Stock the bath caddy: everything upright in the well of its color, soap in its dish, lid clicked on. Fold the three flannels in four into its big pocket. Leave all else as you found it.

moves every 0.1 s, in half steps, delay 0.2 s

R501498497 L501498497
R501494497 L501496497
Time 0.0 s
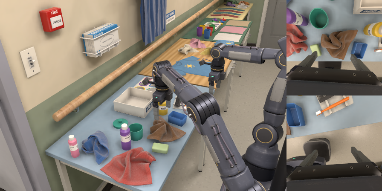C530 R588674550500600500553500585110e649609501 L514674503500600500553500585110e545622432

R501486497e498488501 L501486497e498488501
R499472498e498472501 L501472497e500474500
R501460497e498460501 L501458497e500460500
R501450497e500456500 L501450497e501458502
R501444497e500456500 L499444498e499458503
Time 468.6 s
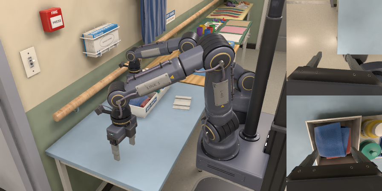C530 R477681573499600500544500590109e550604547 L476656419500600500553500585081e548568424

R468478517
R476482514
R483488511
R492492507
R497496503
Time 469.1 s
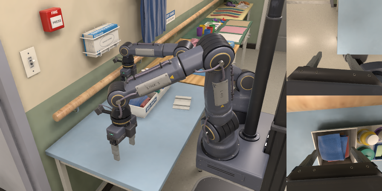C530 R470676577500600500544500590109e544616552 L476656419500600500553500585081e548568424

hold
hold
hold
R502500499500500500497
R500500496501500502486
R499502492
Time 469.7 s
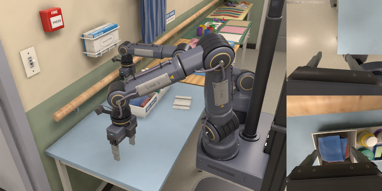C530 R469675578499600500544500590109e543618552 L476656419500600500553500585081e548568424

R497502486502500504479
R494506485502500504500
R491506484502500506484
R491508482502500506500
R491508482502500506485
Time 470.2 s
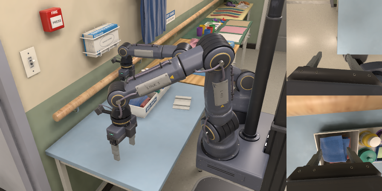C530 R467677575497600501544500590073e544616550 L476656419500600500553500585081e548568424

R491508482502500506500
R491508482502500506485
R491506482502500506500
R492506481502500506486
R492508481502500506500
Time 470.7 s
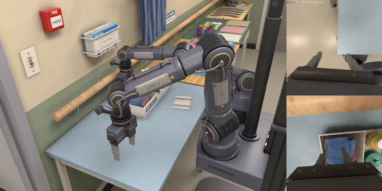C530 R464679570493600504544500590036e544614546 L476656419500600500553500585081e548568424

R491508484502500506492
R494510490502500506500
R496512491
R500512494
R501514497
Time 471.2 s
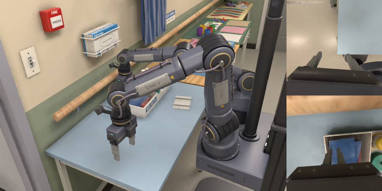C530 R461682566488599506544500590015e544613543 L476656419500600500553500585081e548568424

R503516501
R504518505
R504516505
R504516505
R507514506
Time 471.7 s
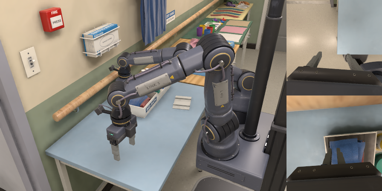C530 R461686566488599506544500590015e543615543 L476656419500600500553500585081e548568424

R507516508
R506516508
R505516507
R507516506
R507514508
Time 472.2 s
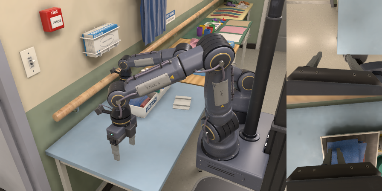C530 R462691568488599506544500590015e543615544 L476656419500600500553500585081e548568424

R506514508501500502497
R506516508
R507516508
R507516508
R505514507
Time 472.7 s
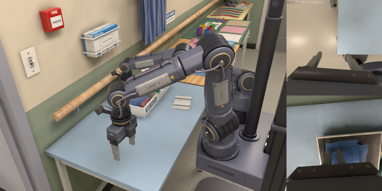C530 R463695569487599506544500590012e543615545 L476656419500600500553500585081e548568424

R504514505
R504514505
R505514502500500500503
R505512502499500498503
R505510502499500498503
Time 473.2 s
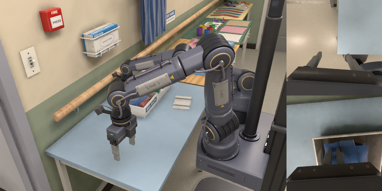C530 R463698570487599506544500590012e543616545 L476656419500600500553500585081e548568424

hold
hold
hold
R503508503
hold
hold
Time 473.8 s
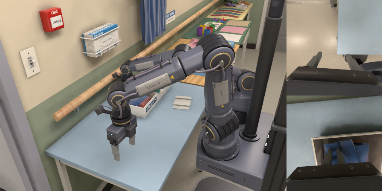C530 R463698570487599506544500590014e542617546 L476656419500600500553500585081e548568424

R505504502
R505498502
R505490502
R505480502
R504470500500500500497
R504464500
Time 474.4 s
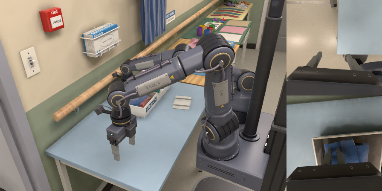C530 R463697571488599506544500590014e543616546 L475656419500600500553500585081e548568424

R502460499
R503458501e503488492
R504458500
R506460500500500500506
R510458498
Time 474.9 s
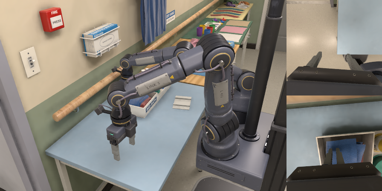C530 R464687571488599506544500590011e544612545 L476656419500600500553500585081e548568424

R514456497499498498512
R522454495498498496500
R526454496498500494506
R526458496
R523466497498500496500
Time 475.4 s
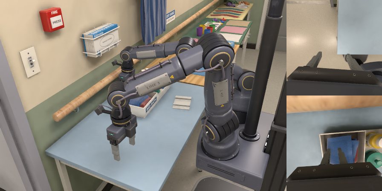C530 R467676570490599505544500590028e548605544 L476656419500600500553500585081e548568424

R518474497
R513484499499500498500
hold
hold
hold
